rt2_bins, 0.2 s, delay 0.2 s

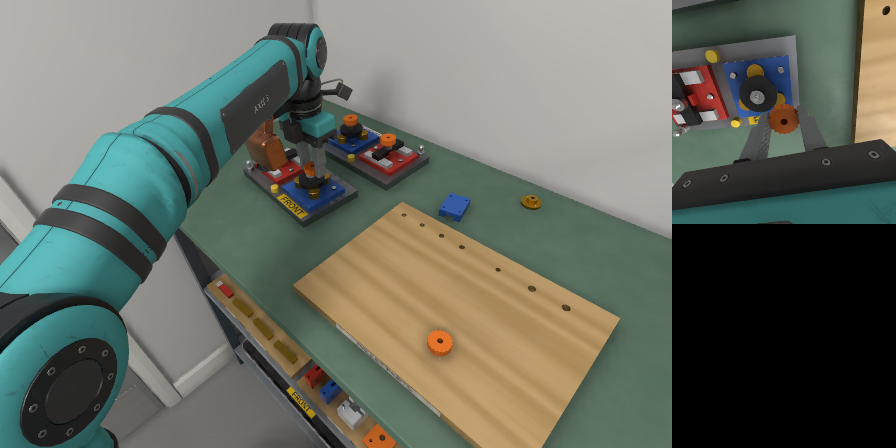R 671 456 112, 0 0 -100, 17 -99 0, 34. Camera 359 -126 560, 38 63 -68, 81 -58 -8

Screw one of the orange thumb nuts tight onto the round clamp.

0 130 133 122 128 127 146 199
